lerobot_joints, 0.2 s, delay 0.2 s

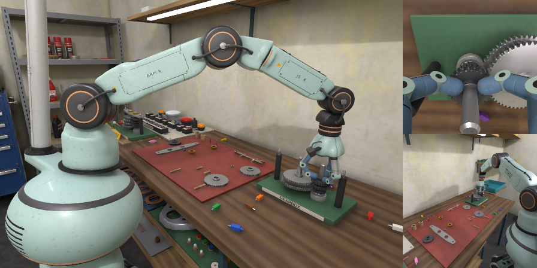R joints 51 56 57 7 62 -99, 401 -516 886, 0 0 -100, 71 71 0, 21, tips 0 -18 131, 16 9 131, -15 10 132. Torso joints 276. Base. Camera -362 -630 1246, 76 58 -30, 61 -79 1
{"j1.pos": 50.9, "j2.pos": 56.3, "j3.pos": 57.1, "j4.pos": 7.0, "j5.pos": 61.6, "j6.pos": -99.0, "grip.pos": 15, "thumb_x.pos": 0.0, "thumb_y.pos": -17.6, "thumb_z.pos": 131.5, "index_x.pos": 16.5, "index_y.pos": 9.2, "index_z.pos": 131.3, "middle_x.pos": -15.4, "middle_y.pos": 10.2, "middle_z.pos": 131.6, "t1.pos": 276.0, "forward.pos": 0.0, "left.pos": 0.0, "turn_left.pos": 0.0}

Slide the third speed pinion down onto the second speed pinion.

{"j1.pos": 50.9, "j2.pos": 56.1, "j3.pos": 57.1, "j4.pos": 7.0, "j5.pos": 61.7, "j6.pos": -99.0, "grip.pos": 21, "thumb_x.pos": 0.0, "thumb_y.pos": -23.3, "thumb_z.pos": 131.4, "index_x.pos": 20.4, "index_y.pos": 11.6, "index_z.pos": 131.6, "middle_x.pos": -19.9, "middle_y.pos": 12.8, "middle_z.pos": 132.0, "t1.pos": 275.9, "forward.pos": -0.1, "left.pos": -0.1, "turn_left.pos": 0.0}
